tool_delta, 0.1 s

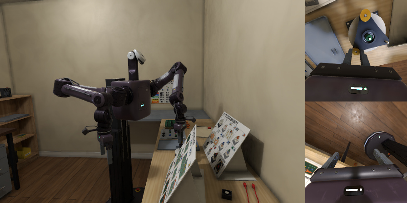R -242 400 849, 0 100 0, -51 0 86, 110. L 169 440 1138, 0 100 0, -48 0 -88, 24. Base. Camera 545, 0 15 99, 100 3 0

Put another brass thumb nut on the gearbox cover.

R500500500 L501499502501501557476 B500500500
